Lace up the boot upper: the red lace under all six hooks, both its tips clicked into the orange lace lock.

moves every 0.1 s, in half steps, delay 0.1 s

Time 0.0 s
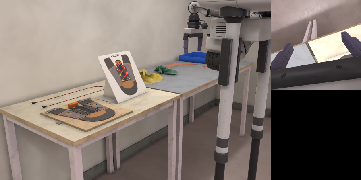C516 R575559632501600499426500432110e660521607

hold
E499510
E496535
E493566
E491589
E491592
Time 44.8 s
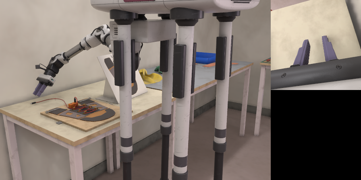C516 R349617638455571446423500564029e454534648

hold
hold
hold
hold
hold
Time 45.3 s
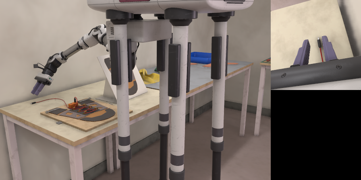C516 R346616641455571446423500564029e451534650

hold
hold
hold
hold
Re487482489
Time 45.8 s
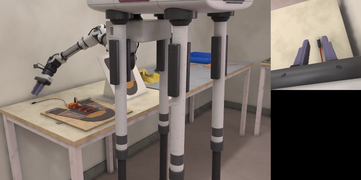C516 R346617641455571446423500564029e451534651

Re476468480
R500500500e471466476
Re473468475
Re473472475
hold
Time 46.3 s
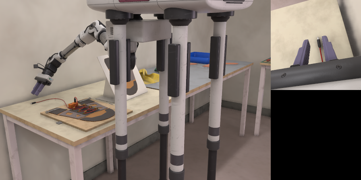C516 R346617641454571446424500564029e445528646

R500500500
hold
hold
hold
R496512498500512500500
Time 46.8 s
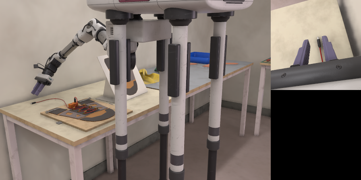C516 R346617641454571446423500564029e443526644

R492526496500522500500e515508511
R491534494500526500500e519516516
R491534494500522500500e519520516
R495534496500514500500e514528517
R498532497e510532515
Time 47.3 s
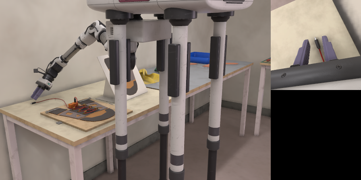C516 R344624640446571455436500577029e447529647

R500522500
hold
hold
hold
R500500500500500500496
R500504500
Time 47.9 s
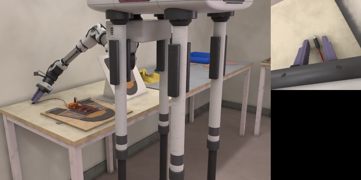C516 R344627640446571455437500578029e448533649

R501508502e505514507
R501510502e509518509
R500510503e507516507
R500508500e505514507
R500500500e500500500
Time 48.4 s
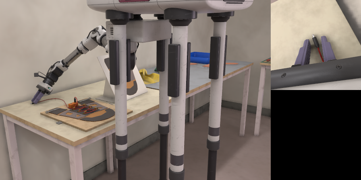C516 R344629640446571455437501578025e449536650

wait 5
R500500500500500500475
hold
hold
Re505506504
hold
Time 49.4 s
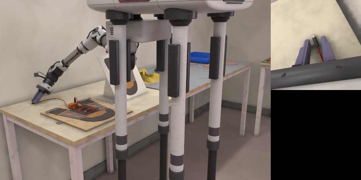C516 R344629640446571455437501578017e449536650

hold
hold
hold
R523476491501506492500e518464497
R545452480500512483500e531432492
R553446477499514478500e531420485
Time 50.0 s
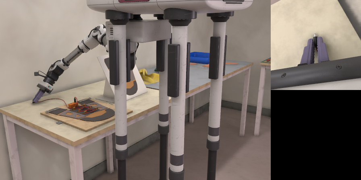C516 R347626639447573457439503579009e451534651

R548456478500514476500e520430481
R545466480499516471500e510434473
R545472480498520470500e502438469
R544476479498520470500e507452475
R544478479500520468500e519474492
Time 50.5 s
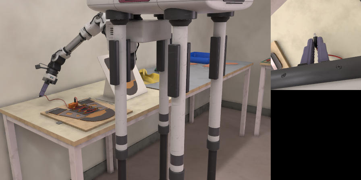C516 R360616633460585464455516588009e456515645

R543482481500520468500e524490503
R542484483500520468500e521496505
R542486480500520468500e514498502
R542488480500520468500e508498501
R542490480500520468500e504496499
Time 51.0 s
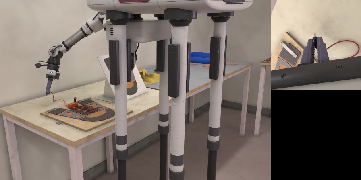C516 R372612628480593470478526594009e461511644

R542494480500520468500e500498500
R543496481500520468500e499500498
R542496480498520470500e496500498
R542498480498520470500e493500497
R540498481500520468500e491506501
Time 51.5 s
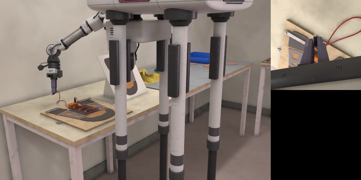C516 R383610623502596471504529596009e462510644

R542500480500520468500e492512506
R542502480500520468500e494516509
R540504481500520468500e495520511
R540504481500520468500e494526512
R534504483498520470500e492530513
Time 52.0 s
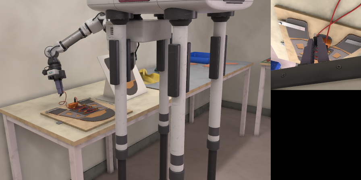C516 R395610618524592469529524593009e460513645

R531506485498518470500e490534514
R528508488500518468500e489538515
R528508488500520468500e490544517
R527508486500520468500e492544516
R525510487500520468500e493546515
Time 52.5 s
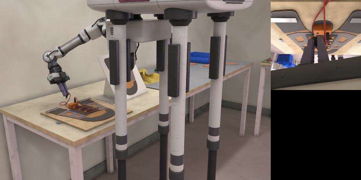C516 R403612614543582462551513585009e458523649

R525510487500520468500e492544513
R524508488499518471500e491532509
R514506492500512483500
R505502497500504493500
hold
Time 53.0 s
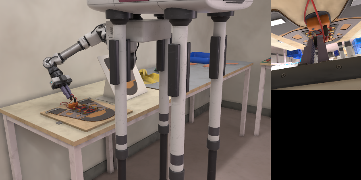C516 R408614612554571455564500577009e456532652

hold
R500512500
R499524498
R499524498
R499516498
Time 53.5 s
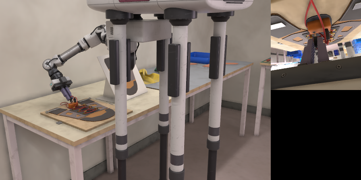C516 R408617611555570455564500577009e455533652

R498514501501500502500
R498516501
R500520500
R500520500
R500508500
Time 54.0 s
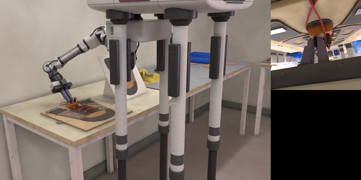C516 R408619611555570455564500577009e454536652

R500500500
R500498500
hold
hold
R500498500500500500510
hold
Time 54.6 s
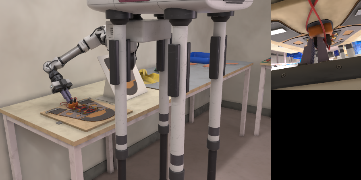C516 R408619611554571455564500577009e455535652

hold
hold
hold
hold
R495488503
